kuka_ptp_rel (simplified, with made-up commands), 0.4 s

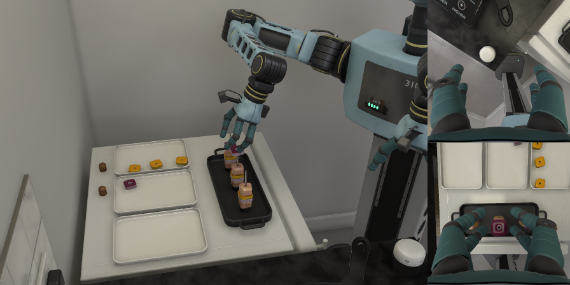R joints 120 70 -110 132 -101 92 6, 427 -283 174, 33 -23 -91, -57 -82 0, 38, tips 19 -27 131, 19 27 131, -19 28 131, -19 -28 131. L joints 118 47 -89 109 -64 104 -25, 399 164 284, 0 0 -100, 0 -100 0, 112, tips 19 66 131, 19 -66 131, -19 -66 131, -19 66 131. Torso joints 682. Base. Camera 1164 384 837, -59 -59 -56, -70 71 -1

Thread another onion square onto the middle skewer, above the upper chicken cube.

R: PTP_REL {A1 -0.33, A2 -0.08, A3 -0.19, A4 0.03, A5 -0.40, A6 -0.28, A7 0.20}
R: GRIP(14.9)
R: SET_thumb({thumb_x 0.0, thumb_y 12.5, thumb_z -0.1})
R: SET_index({index_x 0.0, index_y -12.4, index_z -0.1})
R: SET_middle({middle_x 0.0, middle_y -11.1, middle_z -0.7})
R: SET_ring({ring_x 0.0, ring_y 12.4, ring_z 0.2})
